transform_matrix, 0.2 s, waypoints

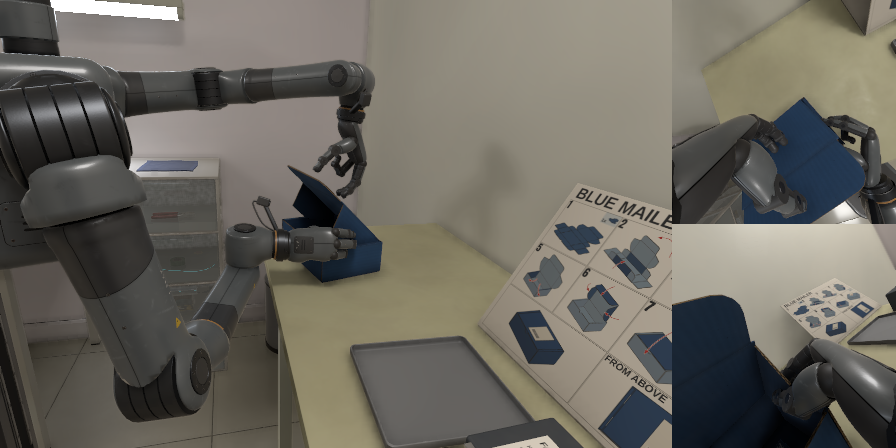R 550 -27 92, 93 26 -26, 32 -92 23, 0, tips 19 38 123, 24 55 126, 6 51 124, -14 43 57. L 563 64 202, -69 7 -73, -72 6 69, 72, tips 17 -3 124, 28 -91 125, 6 -91 125, -13 -40 67. Base. Camera 74 -711 407, 52 79 -32, 84 -53 4
right matrix: 0.176 0.323 0.930 0.550 0.296 -0.918 0.263 -0.027 0.939 0.229 -0.257 0.092; gripper: 0.000; thumb: 0.019 0.038 0.123; index: 0.024 0.055 0.126; middle: 0.006 0.051 0.124; ring: -0.014 0.043 0.057
left matrix: -0.093 -0.722 -0.685 0.563 -0.996 0.064 0.067 0.064 -0.004 0.689 -0.725 0.202; gripper: 0.072; thumb: 0.017 -0.003 0.124; index: 0.028 -0.091 0.125; middle: 0.006 -0.091 0.125; ring: -0.013 -0.040 0.067
base: 0.000 0.000 0.000

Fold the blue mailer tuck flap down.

right matrix: 0.196 0.343 0.919 0.553 0.305 -0.912 0.275 -0.024 0.932 0.226 -0.283 0.082; thumb: 0.020 0.060 0.113; index: 0.023 0.037 0.118; middle: 0.006 0.041 0.118; ring: -0.013 0.043 0.057
left matrix: -0.093 -0.721 -0.687 0.564 -0.996 0.065 0.067 0.064 -0.003 0.690 -0.723 0.199; index: 0.027 -0.092 0.125
